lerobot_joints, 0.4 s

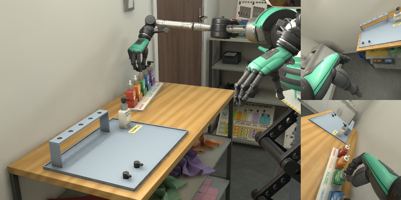R joints 81 66 -63 57 112 -76 -61, 571 -481 140, 4 3 -100, 68 73 5, 10, tips 15 33 124, 24 57 126, 6 59 125, -10 43 56, -22 42 51. L joints 1 69 47 133 80 -101 27, 370 363 274, 0 0 -100, -100 0 0, 96, tips 15 12 123, 21 -106 124, 4 -106 125, -13 -107 122, -28 -104 102. Torso joints 231. Base. Camera 797 1288 636, -14 -93 -34, -99 16 -3
{"right_j1.pos": 81.5, "right_j2.pos": 66.3, "right_j3.pos": -62.8, "right_j4.pos": 56.7, "right_j5.pos": 112.2, "right_j6.pos": -75.7, "right_j7.pos": -61.5, "right_grip.pos": 10, "right_thumb_x.pos": 14.7, "right_thumb_y.pos": 32.6, "right_thumb_z.pos": 123.9, "right_index_x.pos": 23.5, "right_index_y.pos": 56.8, "right_index_z.pos": 125.7, "right_middle_x.pos": 5.5, "right_middle_y.pos": 58.5, "right_middle_z.pos": 125.1, "right_ring_x.pos": -9.9, "right_ring_y.pos": 43.3, "right_ring_z.pos": 55.8, "right_little_x.pos": -21.9, "right_little_y.pos": 42.0, "right_little_z.pos": 51.1, "left_j1.pos": 1.5, "left_j2.pos": 69.3, "left_j3.pos": 46.8, "left_j4.pos": 133.2, "left_j5.pos": 80.0, "left_j6.pos": -101.0, "left_j7.pos": 27.5, "left_grip.pos": 100, "left_thumb_x.pos": 15.0, "left_thumb_y.pos": 12.0, "left_thumb_z.pos": 123.1, "left_index_x.pos": 21.1, "left_index_y.pos": -105.7, "left_index_z.pos": 124.2, "left_middle_x.pos": 4.0, "left_middle_y.pos": -106.2, "left_middle_z.pos": 125.3, "left_ring_x.pos": -12.6, "left_ring_y.pos": -106.9, "left_ring_z.pos": 121.5, "left_little_x.pos": -28.1, "left_little_y.pos": -104.4, "left_little_z.pos": 102.2, "t1.pos": 230.6, "forward.pos": 0.0, "left.pos": 0.0, "turn_left.pos": 0.0}

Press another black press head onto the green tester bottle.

{"right_j1.pos": 80.5, "right_j2.pos": 66.1, "right_j3.pos": -62.7, "right_j4.pos": 56.2, "right_j5.pos": 112.5, "right_j6.pos": -75.0, "right_j7.pos": -62.2, "right_grip.pos": 0, "right_thumb_x.pos": 16.8, "right_thumb_y.pos": 49.4, "right_thumb_z.pos": 118.8, "right_index_x.pos": 21.6, "right_index_y.pos": 47.5, "right_index_z.pos": 122.4, "right_middle_x.pos": 5.4, "right_middle_y.pos": 51.3, "right_middle_z.pos": 122.1, "right_ring_x.pos": -10.0, "right_ring_y.pos": 43.6, "right_ring_z.pos": 55.5, "right_little_x.pos": -21.5, "right_little_y.pos": 42.1, "right_little_z.pos": 51.2, "left_j1.pos": 1.5, "left_j2.pos": 69.5, "left_j3.pos": 46.7, "left_j4.pos": 133.2, "left_j5.pos": 80.0, "left_j6.pos": -100.9, "left_j7.pos": 27.6, "left_grip.pos": 100, "left_thumb_x.pos": 15.0, "left_thumb_y.pos": 12.0, "left_thumb_z.pos": 123.1, "left_index_x.pos": 21.1, "left_index_y.pos": -105.7, "left_index_z.pos": 124.2, "left_middle_x.pos": 3.9, "left_middle_y.pos": -106.2, "left_middle_z.pos": 125.3, "left_ring_x.pos": -12.6, "left_ring_y.pos": -106.9, "left_ring_z.pos": 121.5, "left_little_x.pos": -28.2, "left_little_y.pos": -104.4, "left_little_z.pos": 102.2, "t1.pos": 230.5, "forward.pos": -0.1, "left.pos": -0.1, "turn_left.pos": 0.0}
